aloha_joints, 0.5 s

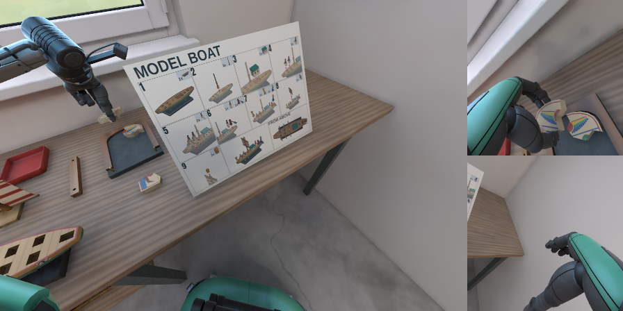R joints 85 100 -11 130 93 -86 33, 418 -341 348, 33 -11 -94, 94 1 33, 96, tips 15 -12 123, 21 106 124, 4 106 125, -13 107 122, -28 104 102. L joints 128 79 -104 102 57 -90 72, 556 486 99, -8 8 -99, -61 -79 -1, 46, tips 14 -15 124, 24 -75 125, 6 -77 125, -10 -42 56, -22 -42 51. Torso joints 106. Base. Camera 225 17 365, 61 16 -77, 18 -98 -6
[2.242, 1.371, -1.813, 1.786, 0.999, -1.570, 1.257, 0.47, 0.014, -0.015, 0.124, 0.024, -0.075, 0.125, 0.006, -0.077, 0.125, -0.010, -0.042, 0.056, -0.022, -0.042, 0.051, 1.486, 1.750, -0.196, 2.263, 1.628, -1.493, 0.580, 1.00, 0.015, -0.012, 0.123, 0.021, 0.106, 0.124, 0.004, 0.106, 0.125, -0.013, 0.107, 0.122, -0.028, 0.104, 0.102, 0.106, 0.000, 0.000, 0.000]

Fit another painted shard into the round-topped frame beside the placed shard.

[2.141, 1.252, -1.832, 1.641, 1.021, -1.817, 1.544, 0.32, 0.014, -0.027, 0.122, 0.024, -0.070, 0.124, 0.006, -0.069, 0.123, -0.010, -0.043, 0.056, -0.021, -0.041, 0.051, 1.488, 1.752, -0.196, 2.263, 1.630, -1.493, 0.580, 1.00, 0.015, -0.012, 0.123, 0.021, 0.106, 0.124, 0.004, 0.106, 0.125, -0.013, 0.107, 0.122, -0.028, 0.104, 0.102, 0.106, 0.000, 0.000, 0.000]
